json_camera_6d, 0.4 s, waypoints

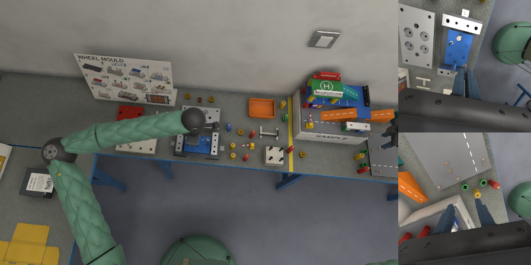R 792 35 1136, 0 35 94, -27 90 -34, 44. L -21 29 1132, -1 35 94, -10 93 -35, 5. Base. Camera 1248, 0 -35 -94
{"right": {"position": [0.792, 0.035, 1.136], "rotation": [0.962, 0.256, -0.097, -0.274, 0.900, -0.338], "gripper": 0.044}, "left": {"position": [-0.021, 0.029, 1.132], "rotation": [0.995, 0.096, -0.028, -0.099, 0.930, -0.353], "gripper": 0.005}, "base": [0.000, 0.000, 0.000]}

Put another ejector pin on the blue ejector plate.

{"right": {"position": [0.792, 0.035, 1.135], "rotation": [0.962, 0.256, -0.097, -0.273, 0.901, -0.338], "gripper": 0.044}, "left": {"position": [0.011, 0.047, 1.177], "rotation": [0.995, 0.094, -0.033, -0.100, 0.931, -0.350], "gripper": 0.000}, "base": [0.000, 0.000, 0.000]}
